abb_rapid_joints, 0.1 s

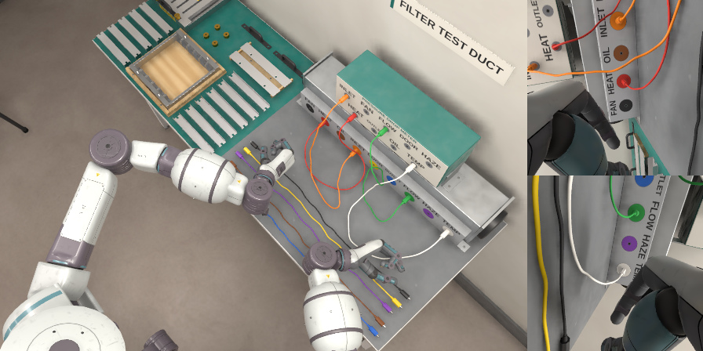R joints 126 41 -99 99 19 -92 24, 898 -311 79, 20 -89 -41, 97 23 -3, 9, tips 22 37 153, 23 80 155, 9 54 93. L joints 135 36 -105 100 26 -91 32, 901 244 122, 26 85 -46, -96 27 -4, 10, tips 21 -37 153, 23 -80 155, 9 -55 93. Torso joints 269. Base. Camera 546 -370 1479, 18 37 -91, 75 -65 -12
T_ROB_R: MoveAbsJ [125.6,41.3,-98.6,99.3,18.5,-92.1,24.3], vmax, fine, tool0;
T_ROB_R: g_MoveTo 9.4;
T_ROB_R: Set_thumb [21.6,37.1,153.0];
T_ROB_R: Set_index [23.2,79.8,154.6];
T_ROB_R: Set_middle [8.8,54.1,93.0];
T_ROB_L: MoveAbsJ [134.8,36.3,-105.3,100.5,25.6,-91.4,32.1], vmax, fine, tool0;
T_ROB_L: g_MoveTo 10.1;
T_ROB_L: Set_thumb [21.4,-36.6,153.3];
T_ROB_L: Set_index [23.3,-79.6,155.3];
T_ROB_L: Set_middle [8.6,-54.7,92.8];
Set_torso [269.2];
Set_base [0.0,0.0,0.0];

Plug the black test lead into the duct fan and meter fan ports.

T_ROB_R: MoveAbsJ [123.8,40.1,-96.9,97.7,18.0,-97.3,29.9], vmax, fine, tool0;
T_ROB_R: Set_thumb [21.5,36.7,153.0];
T_ROB_R: Set_index [23.0,80.0,154.3];
T_ROB_R: Set_middle [8.8,54.1,92.5];
T_ROB_L: MoveAbsJ [131.9,36.5,-105.1,97.6,24.6,-96.2,36.1], vmax, fine, tool0;
T_ROB_L: g_MoveTo 10.4;
T_ROB_L: Set_thumb [21.4,-36.4,153.1];
T_ROB_L: Set_index [23.2,-79.5,155.3];
T_ROB_L: Set_middle [8.6,-54.6,92.3];
